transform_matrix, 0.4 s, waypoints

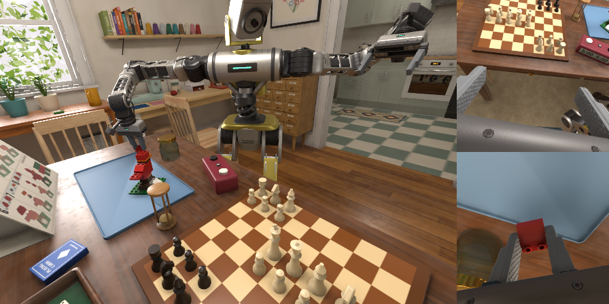R 274 -433 77, -21 0 -98, 3 -100 0, 30. L 266 434 352, 62 -50 -61, -65 -76 -4, 110. Base. Camera 986 155 428, -87 -23 -43, -23 97 -6
right matrix: 0.977 0.025 -0.213 0.274 0.025 -1.000 -0.001 -0.433 -0.213 -0.004 -0.977 0.077; gripper: 0.030
left matrix: 0.439 -0.651 0.620 0.266 -0.424 -0.758 -0.496 0.434 0.792 -0.045 -0.609 0.352; gripper: 0.110
base: 0.000 0.000 0.000

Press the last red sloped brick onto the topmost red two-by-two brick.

right matrix: 0.870 0.455 -0.191 0.297 0.446 -0.890 -0.094 -0.413 -0.213 -0.004 -0.977 0.098; gripper: 0.000
